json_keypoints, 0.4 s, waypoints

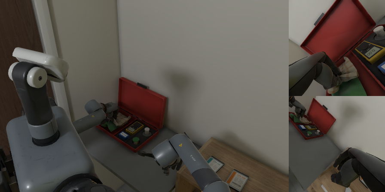R 452 32 994, 0 0 -100, 83 55 0, 20, tips 17 28 123, 25 65 124, 6 65 124, -14 65 121. L 461 601 857, 18 22 -96, -90 -36 -25, 2, tips 14 -31 124, 24 -49 124, 6 -49 126, -13 -47 121. Base. Camera 5 -553 1855, 41 71 -57, 87 -50 0
{"right": {"points": [451.7, 31.4, 1113.9, 435.3, 20.4, 993.8, 469.0, 42.8, 993.9], "thumb": [16.9, 28.3, 123.2], "index": [25.2, 65.1, 124.5], "middle": [5.6, 65.4, 124.1], "ring": [-14.2, 64.9, 120.6]}, "left": {"points": [439.0, 574.4, 972.2, 450.8, 596.8, 854.4, 470.3, 604.6, 859.9], "thumb": [14.4, -30.9, 124.2], "index": [23.6, -48.8, 124.4], "middle": [5.6, -49.5, 125.6], "ring": [-12.6, -47.3, 121.2]}, "base": [0.0, 0.0, 0.000]}

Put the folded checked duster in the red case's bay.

{"right": {"points": [450.0, 32.9, 1114.5, 433.7, 21.7, 994.4, 467.9, 44.1, 994.6], "thumb": [16.9, 28.1, 123.3], "index": [24.8, 65.6, 124.2], "middle": [5.6, 66.1, 124.3], "ring": [-14.3, 64.4, 120.6]}, "left": {"points": [425.3, 570.9, 952.9, 437.4, 593.4, 835.2, 455.4, 600.6, 840.2], "thumb": [17.2, -43.2, 121.1], "index": [23.7, -45.6, 122.6], "middle": [5.6, -45.3, 123.9], "ring": [-12.1, -47.3, 121.2]}, "base": [0.0, -0.1, 0.001]}
